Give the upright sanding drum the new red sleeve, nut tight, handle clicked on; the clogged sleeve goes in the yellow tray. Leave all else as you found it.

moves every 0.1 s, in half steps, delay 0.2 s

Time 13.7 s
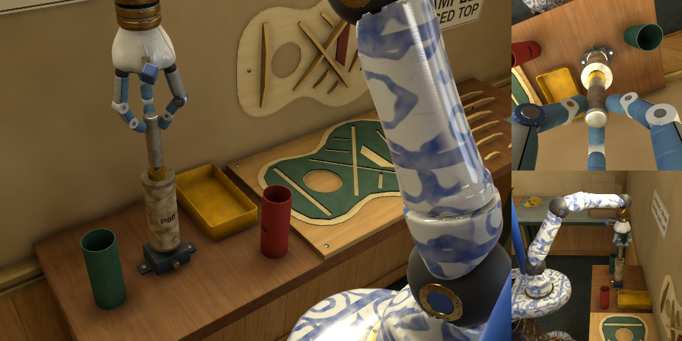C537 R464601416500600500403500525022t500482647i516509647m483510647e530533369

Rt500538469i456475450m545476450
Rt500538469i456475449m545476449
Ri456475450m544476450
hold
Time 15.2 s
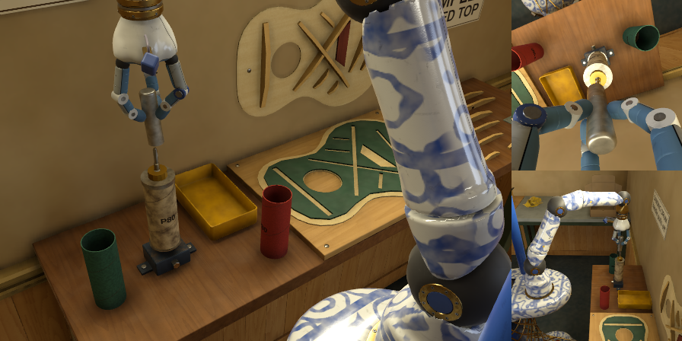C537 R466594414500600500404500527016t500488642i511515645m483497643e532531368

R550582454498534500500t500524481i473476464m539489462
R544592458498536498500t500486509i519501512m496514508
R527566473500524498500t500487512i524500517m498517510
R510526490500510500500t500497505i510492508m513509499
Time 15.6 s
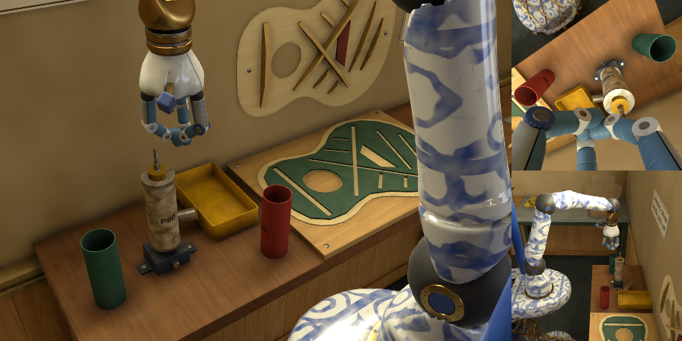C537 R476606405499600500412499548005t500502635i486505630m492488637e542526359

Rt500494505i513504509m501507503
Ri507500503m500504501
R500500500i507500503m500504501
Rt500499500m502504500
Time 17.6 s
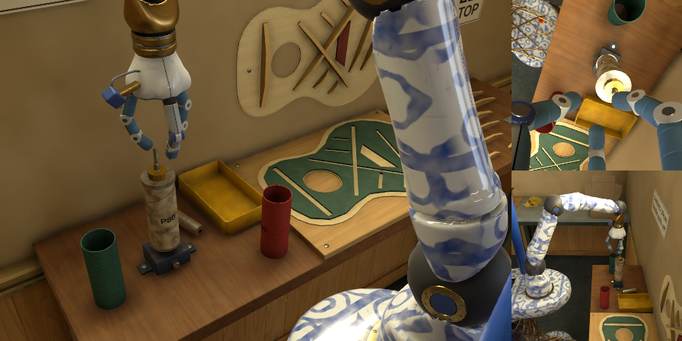C537 R468606413500600499455501589038t500473646i523513647m477513646e532531366

hold
hold
hold
R500510500
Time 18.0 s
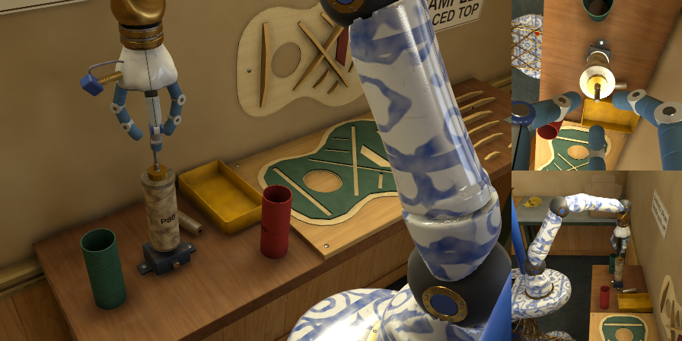C537 R464606416500600499470501596038t500473646i523513647m476514646e528533368

R500524500
R500542500
R502556500
R502552500
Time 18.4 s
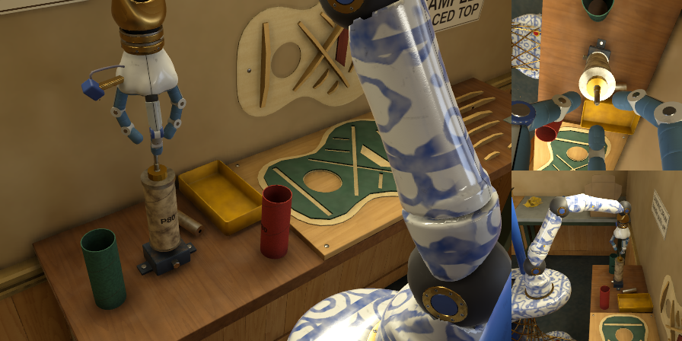C537 R464608416500600499470501595038t500473646i523513647m476514646e528533368

R500542500
R500530500
R500520500
R500510500
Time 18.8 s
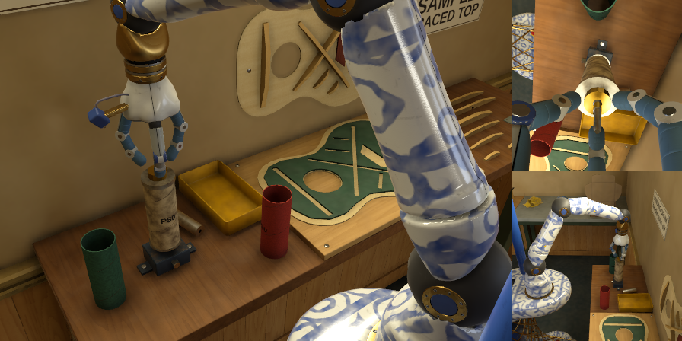C537 R464619416500600499470501595038t500473646i523513647m476514646e526534370

hold
hold
hold
R500500500502498500500t500505500i495497500m505497500
Rt500511500i491495500m509495500
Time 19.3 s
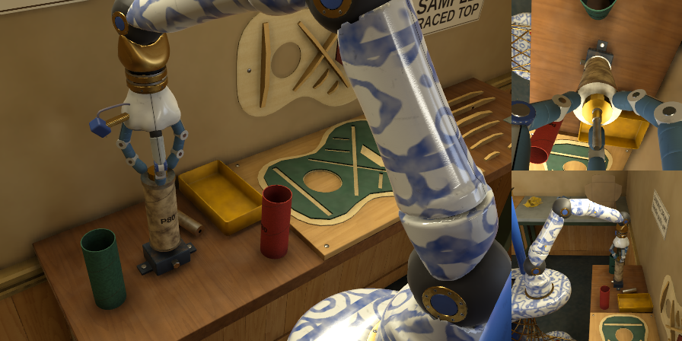C537 R464622416500600499470501595038t500473646i523513647m476514646e526535370

R500504500500498500500t500503500i496498499m504498499
R502508500500496500500t500506497i490494495m509495495
R502508500500486500500t500512494i483489490m516491491
R502504500498472500500t500516492i480488488m519489489
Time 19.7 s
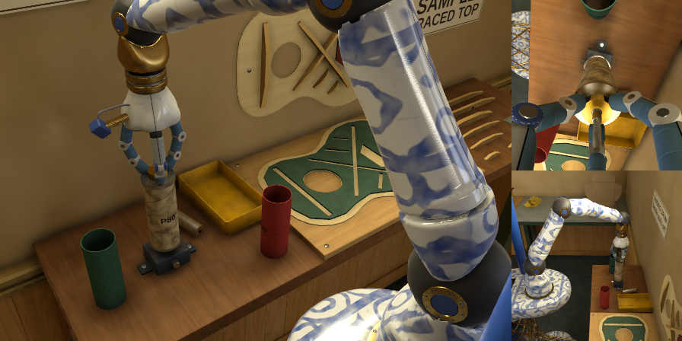C537 R464622416500600500469500595028t500479647i519512647m481511647e526535370

R502504500498440500500t500514493m518490490
R502502500500410500500i481487489
R502502500500394500500i482487490
R502502500500390500500
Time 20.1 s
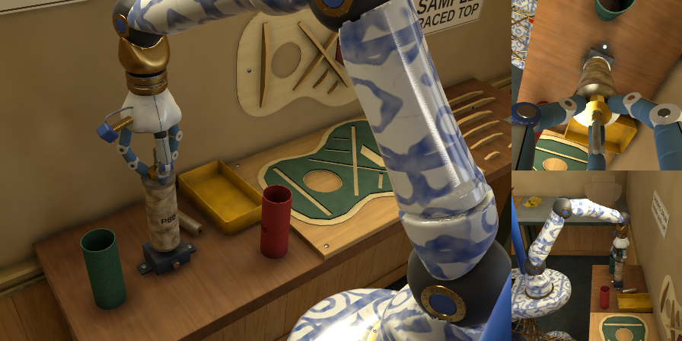C537 R464623416500600500446500584025t500480645i517511645m483510645e526535371

R502502500500388500500
R502502500500388500500
R502502500500388500500
R502502500498386500500
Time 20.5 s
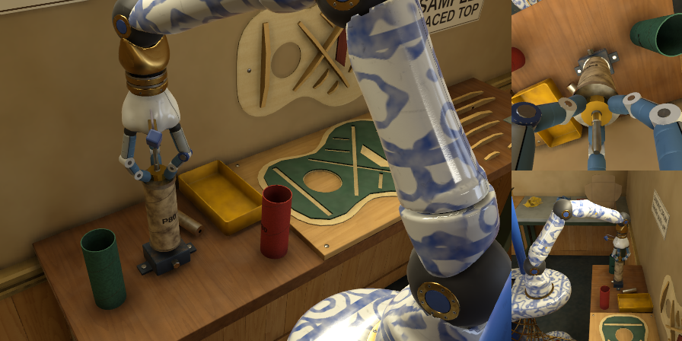C537 R464623416500600500402500519025t500480645i517511645m483510645e529535374

R502502500500388500500
R502502500500388500500i483486490
R502502500500388500500
R502500500500388500500
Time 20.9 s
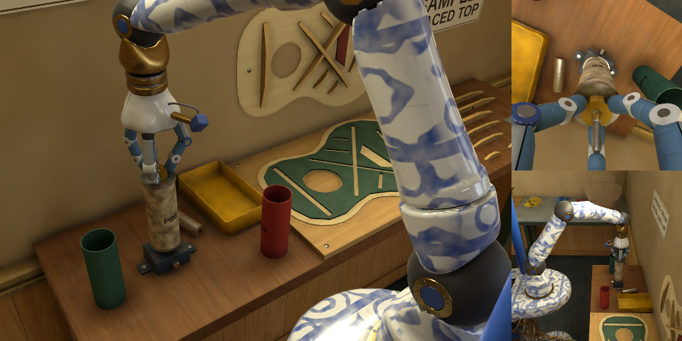C537 R464623416500600500420500440025t500480645i517511645m483510645e531535377

R502500500500388500500
R502500500500388500500
R502500502500390500500
R502500502500398500500
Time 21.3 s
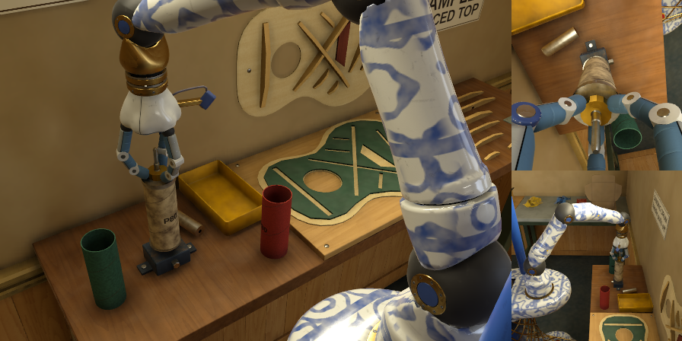C537 R464623416500600500491500400025t500479645i518510645m483509645e533536381

R500500500500436500500
R500500500500476500500
Rt500512495i486488492m514493493
Rt500510496i489490494m511495495
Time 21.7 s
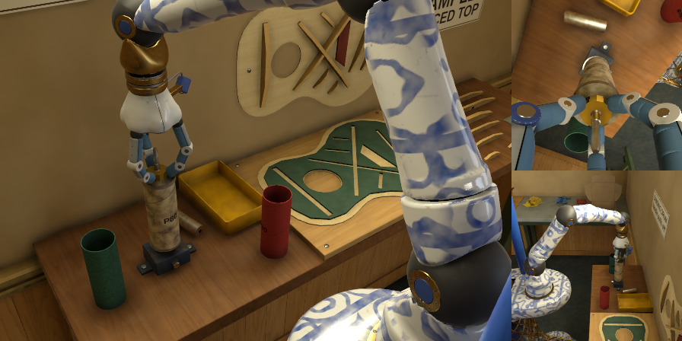C537 R464623416500600500557500418025t500479645i518510645m483509645e535537384

Rt500507497i492493496m508496496
R500498502500502500500t500503499i497498499m503498499
R500496502500512500500t500499500i500501500m499500500
R500496500500548500500i501501500m499500500
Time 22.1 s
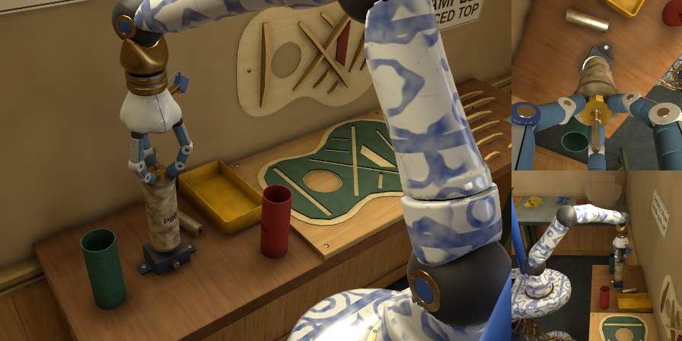C537 R464623416500600500558500419026t500479645i518510646m482510645e535537384

R502496500500586500500t500498500m499500500
R500498500500604500500t500498500i502501500m499500500
R500500500500608500500t500498499m499500499
R500500500500610500500
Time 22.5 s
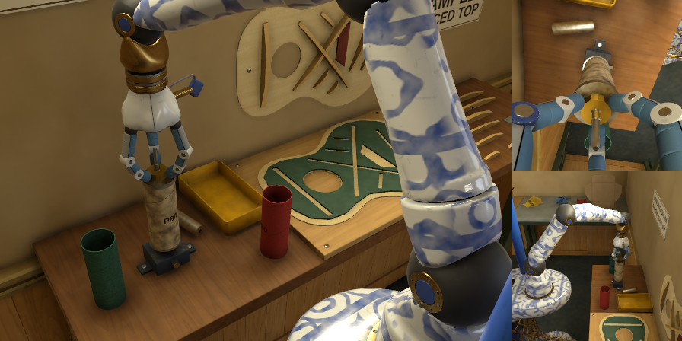C537 R464622416500600500517500401030t500476646i519511646m480512646e534537382

R500500500500610498500
R500500500500612498500i501501499m499500500
R500500500500610500500t500500501i501501500
R502498500500610500500t500499501i502501500m498501501
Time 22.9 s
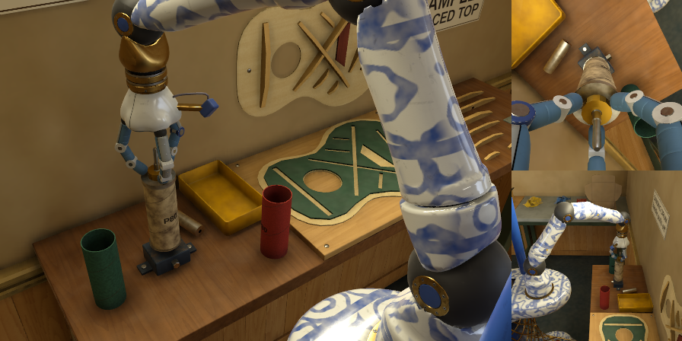C537 R464622416500600500439500421033t500475645i521512646m479512645e532536379

R502498500500612500500t500498501i502501501m498502501
R500500500500610500500
R500500500500610498500i502501501m498501501
R500500500500612498500t500499501
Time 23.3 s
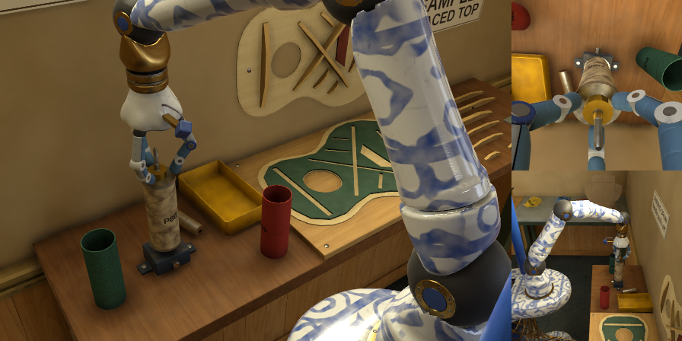C537 R464622416500600500400500493037t500474646i523513646m478513646e530535375

R500500500500612500500
R500498500500610500500
R500498500500608500500
R500500500502610500500
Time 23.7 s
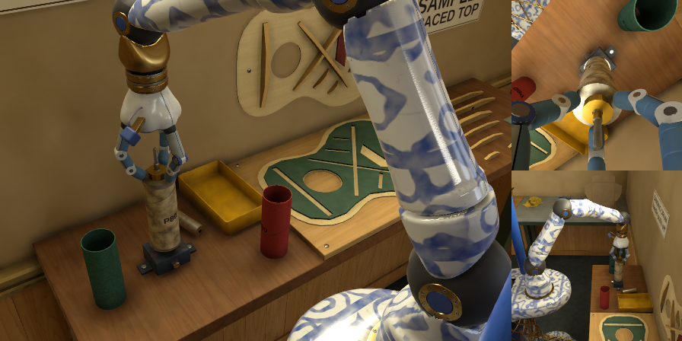C537 R464622416500600500429500570039t500472647i524514647m476513647e527535372

R500500500502612500500
R500500500500612500500
R500500500500612500500
R502500500500612498500
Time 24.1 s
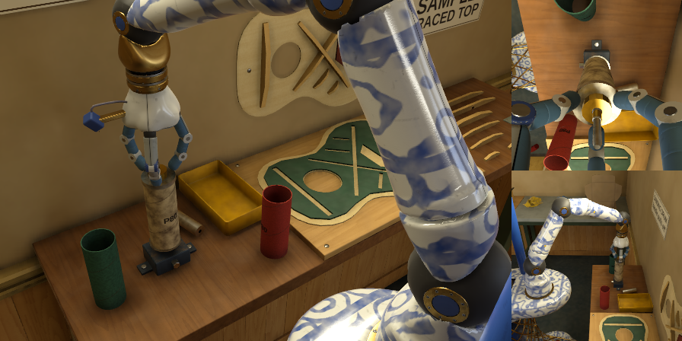C537 R464622416500600500503500600039t500472647i524514647m476513647e526535369

R502500500500610500500
R500500500500610500500
R500498500500610500500
R500498500502612500500
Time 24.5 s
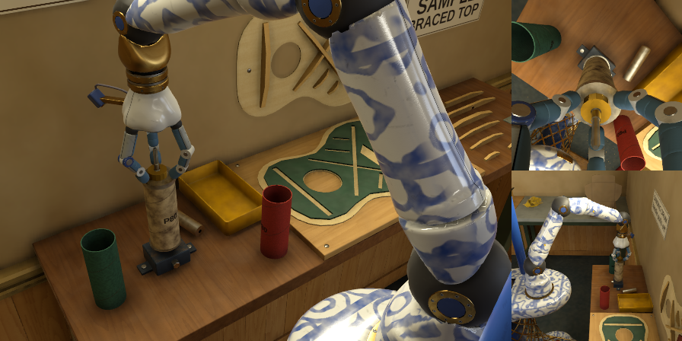C537 R464622416500600500576500564039t500472647i524514647m476513647e523535366

R500500500502610498500m500501500
R500500500500608500500
R500500500500602500500
R500500500500564500500
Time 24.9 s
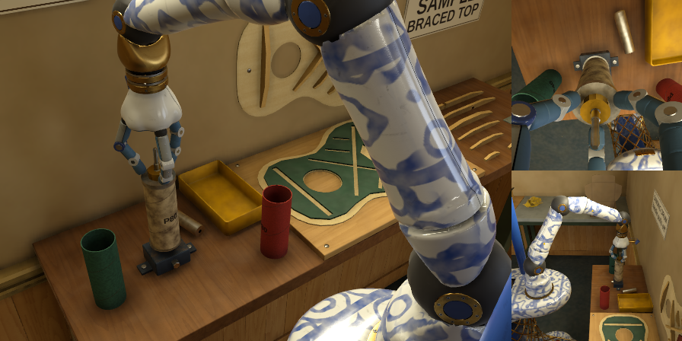C537 R464622416500600500599500486040t500472647i524514647m476514647e521535363

R500500500500522500500
R500500500500504500500
hold
hold
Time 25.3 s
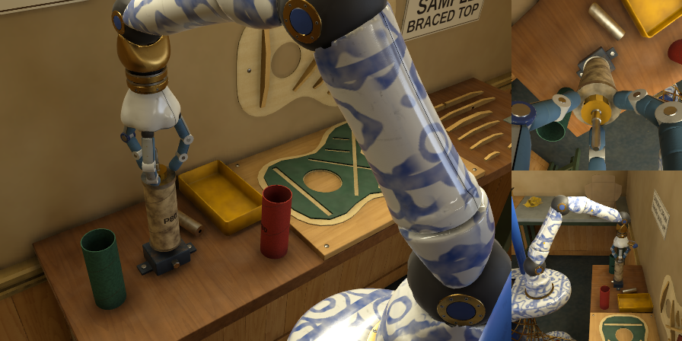C537 R464622416500600500586500449040t500472647i524514647m476514647e519536361

R500498500500498500500t500504500i497498500m502498500
R502498500500496500500t500509500i492496500m507495500
Rt500505500i497498500m503498500
R500500500500490500500t500505498i493496498m507496498
R500500500500454500500t500509495i489494494m511494494
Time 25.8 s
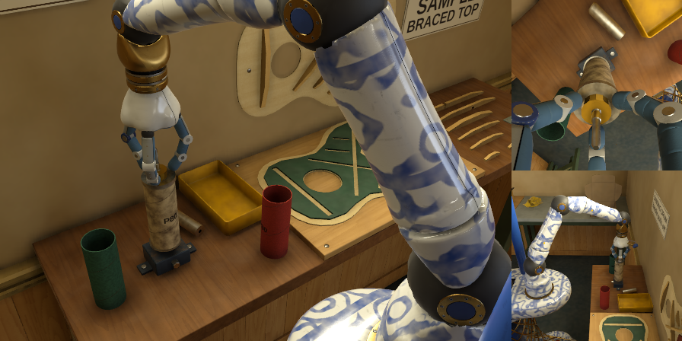C537 R464622416500600500587500450034t500476647i522513647m478513647e519536361

R500500500500416500500t500514493i484490491m517490491
R502498500500396500500
R502498500500390500500
R502498500500388500500t500512495m516493492
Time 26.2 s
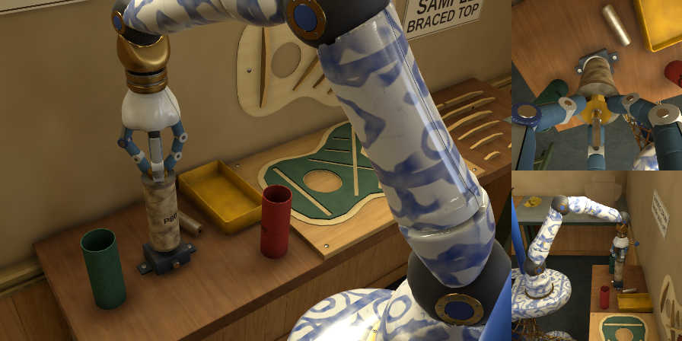C537 R464622416500600500598500481026t500479646i517511645m481510646e520535363

R500498500500390500500
R500498500500388500500
R502498500498390500500
R502498500498390500500
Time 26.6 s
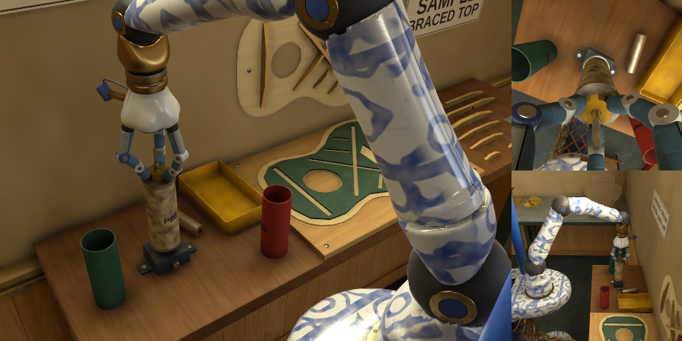C537 R464622416500600500580500560025t500479646i517510645m481510646e523535366

R502498500500388500500
R502498500500388502500
R502498500498388500500
R502498500500388500500
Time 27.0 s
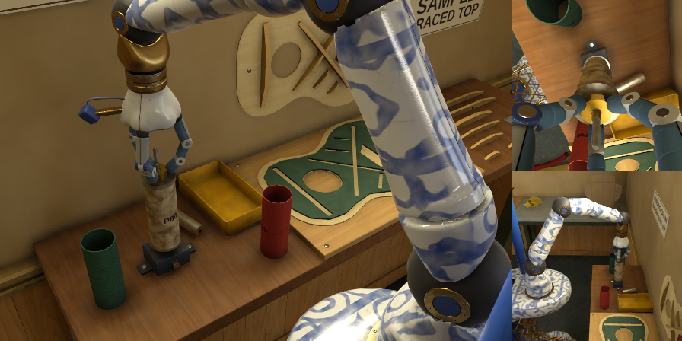C537 R464622416500600500509500600025t500479646i517510645m482510646e525535369

R502498500500390500500
R502498500500390500500
R500498500498390500500
R502498500498390500500
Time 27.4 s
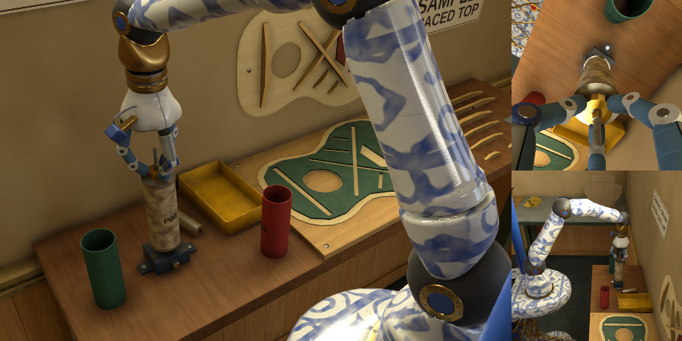C537 R464622416500600500431500573025t500480646i518511646m482511646e527535372

R502498500500390500500
R502498500500390500500
R502498500500388500500
R502498500500388500500
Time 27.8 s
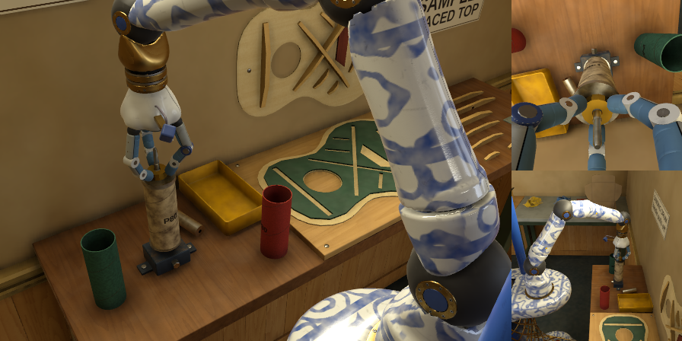C537 R464622416500600500400500498025t500480646i517511646m482511646e529535375

R502498500500388500500
R502498500498388500500
R502498498498390500500t500510495i486489491
R502498500500390502500
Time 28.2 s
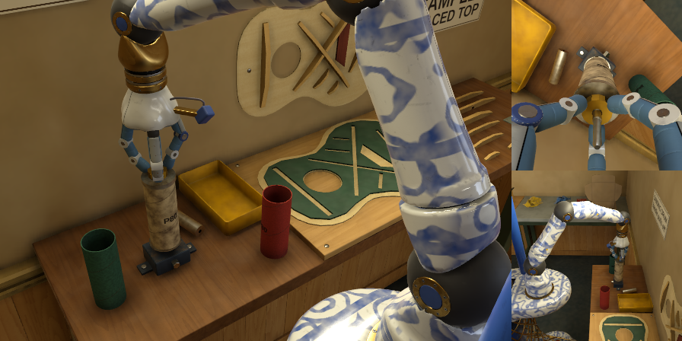C537 R464622416500600500435501424025t500480646i517511645m482511646e531536378

R502498500500388502500
R502498500500388500500
R500498500500396500500
R502498500500436500500
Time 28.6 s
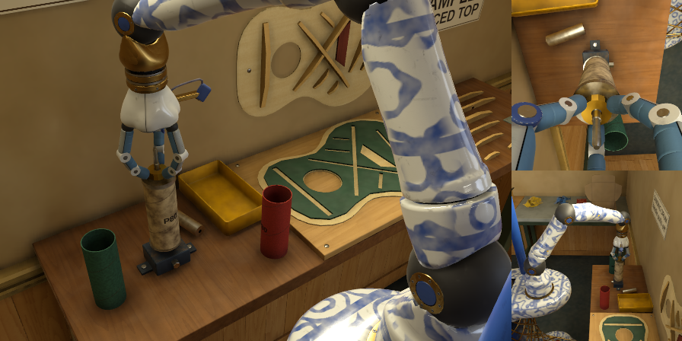C537 R464622416500600500512500401025t500479646i517510645m481510646e534536382

hold
hold
hold
R500500500500504500500t500506498i493495497m509496497
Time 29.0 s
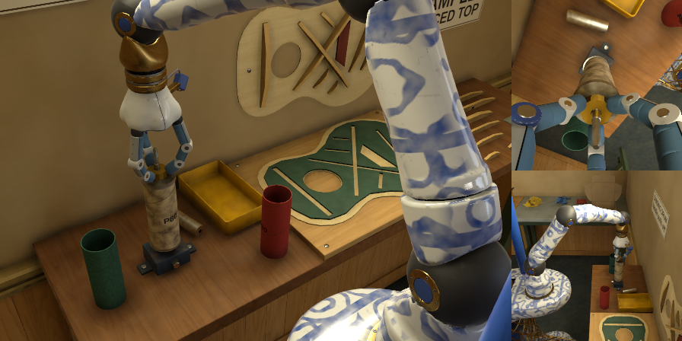C537 R464622416500600500558500419025t500479646i517510645m481510646e535537384

R500500500500512500500t500501500i499500500m501500500
R502500500500548500500t500499500i501500500m499500500
R502502500500586500500t500498500i501501500m498500500
R500502500500604500500t500498499i501501499m498500499
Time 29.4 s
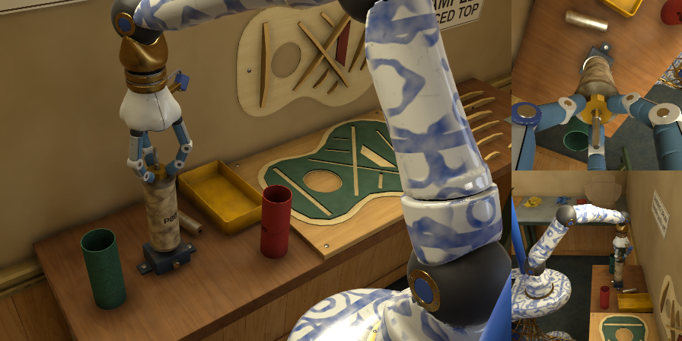C537 R464622416500600501555500416027t500479646i518510646m481511646e535537384

R500500500500608500500t500498500i502502500m498501500
R500498500500610500500t500498500
R500498500500612500500i501501500m499501500
R500500500500610498500t500499500i501501500
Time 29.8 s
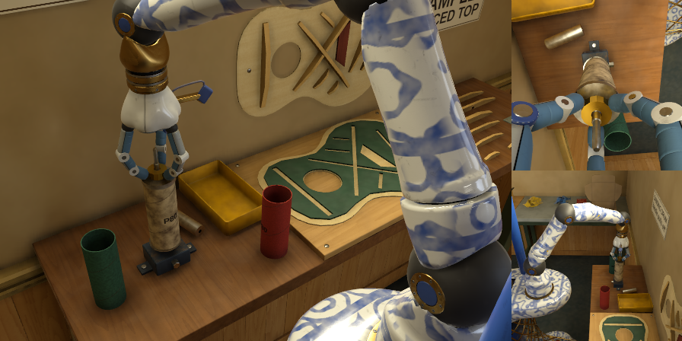C537 R464622416500600500486500401032t500476646i520511645m478511646e533536380

R500500500500610498500t500498500i502501500m499501500
R500500500500610500500i503501501m499501501
R500498500500612500500i503501501m499501501
R500498500500610500500t500499501
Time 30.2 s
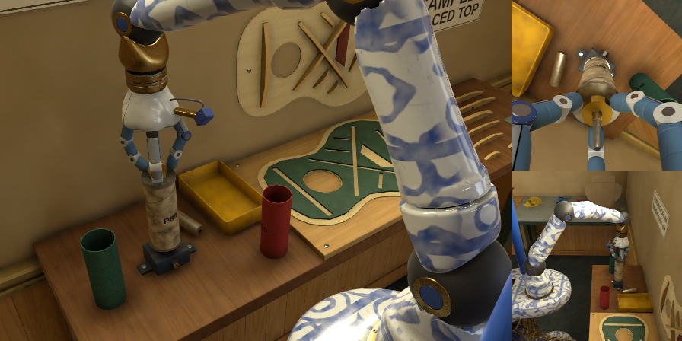C537 R464622416500600500417500444035t500474646i521513645m477512646e531535377

R500500500500612500500m499501500
R500500500500612500500
R500500500500610500500
R500500500500612500500
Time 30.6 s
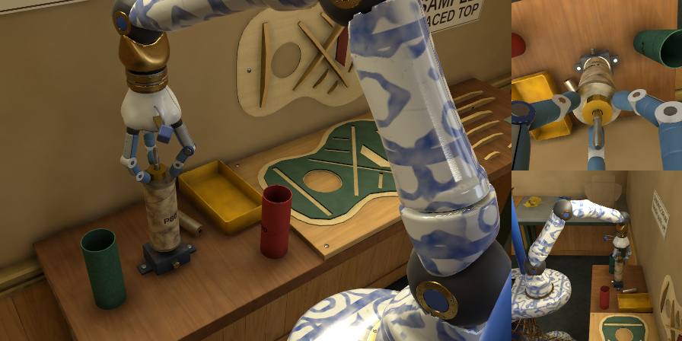C537 R464622416500600500403500524039t500472647i523514646m476513647e529535374

R502500500500612498500
R500498500500612498500
R500498500500610500500
R500500500502612500500
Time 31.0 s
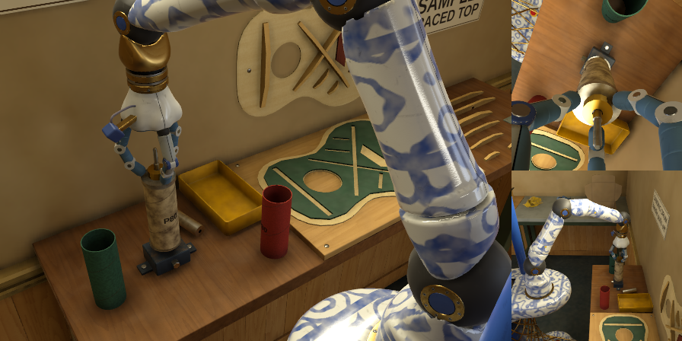C537 R464622416500600500453500588039t500472647i524514646m476514647e527535371

R500500500502610500500
R500500500500610500500
R500500500500612500500
R500500500500610500500
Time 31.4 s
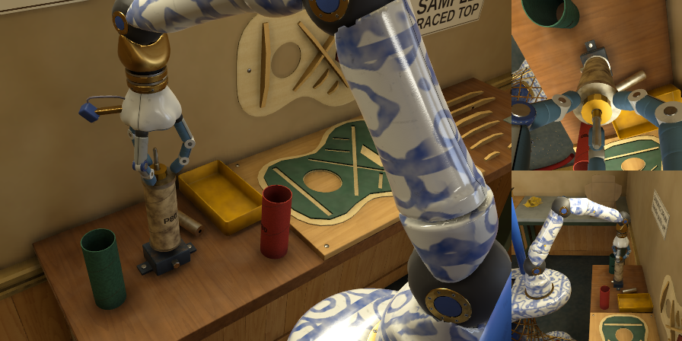C537 R464622416500600500534500594039t500472647i524514646m476514647e524535368

R500498500500612500500
R502498500500610498500
R502500500500610498500
R500500500502612500500
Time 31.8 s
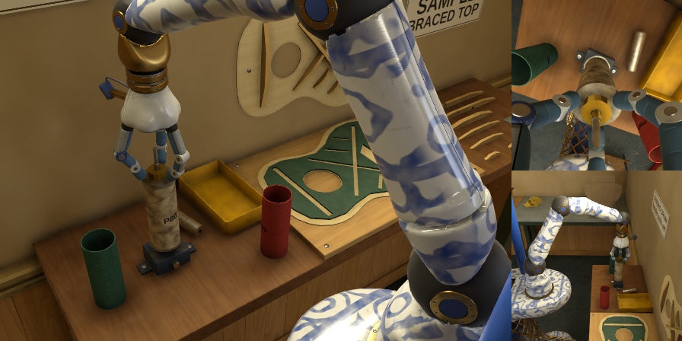C537 R464622416499600500593501537039t500472647i524514646m476514647e522535365

R500500500502604500500
R500500500500564500500
R500500500
hold
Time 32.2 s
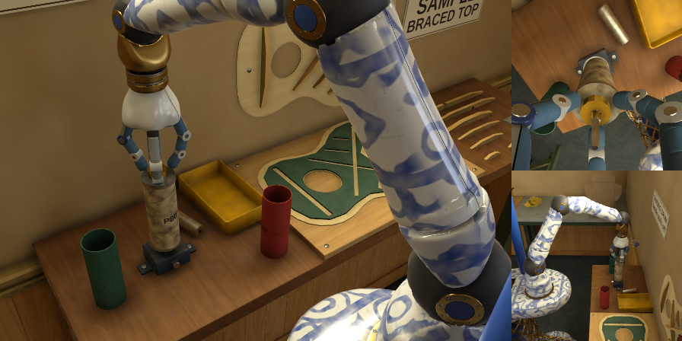C537 R464622416500600500591500458039t500472647i524514646m476514647e520536362

R500498500500500500500
hold
Rt500504500i498499500m502499500
R502500500500498500500t500509500i493496500m507496500
R502500500500496500500t500507500i495497500m506497500
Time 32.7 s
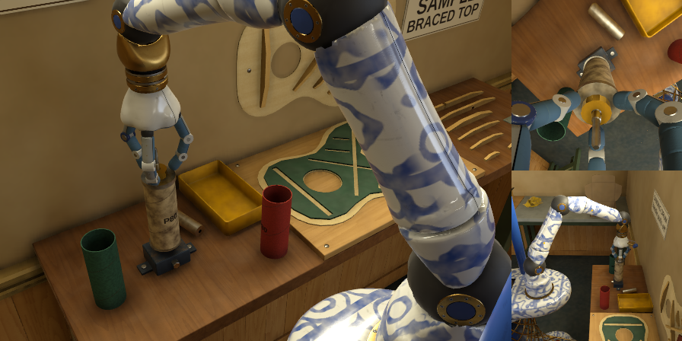C537 R464622416500600500586500449039t500472647i524514646m476514647e519536361

Rt500504498i495497498m506497498
R500500500500490500500t500508495i491495495m510494494
R500500498500454500500t500511494i488493493m514492492
R500498500500416500500t500509496i492495496m510494495
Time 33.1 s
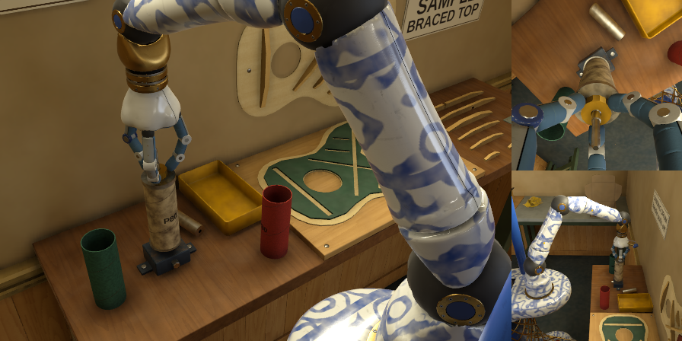C537 R464622416500600500587500451029t500478647i518511646m480511647e519536361

R502498500500396500500i491495496m510495495
R502498500500388500500t500510496i490494495m512494494
R502498500500390500500t500512495i488493494m514493493
R502498500500390500500i488492494
